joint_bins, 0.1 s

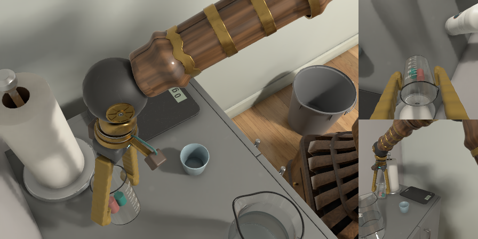R joints -19 31 84 5 56 42, 933 331 114, 14 12 -98, 43 89 17, 86. Camera 780 617 844, 3 -55 -83, -100 -4 -1

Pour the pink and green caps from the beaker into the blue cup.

130 126 131 138 129 134 138
